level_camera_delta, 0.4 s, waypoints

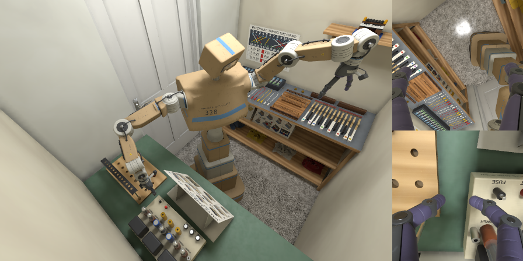R -366 1115 507, 2 100 -1, 75 -2 -66, 32, tips 0 -25 146, 0 24 146. L 599 579 717, 0 100 0, -95 0 -31, 126, tips 0 75 146, 0 -74 147. Base. Camera 1227, -5 74 67, 100 7 0

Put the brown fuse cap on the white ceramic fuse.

R472541652500445502503t500499500i500502500 L500500500
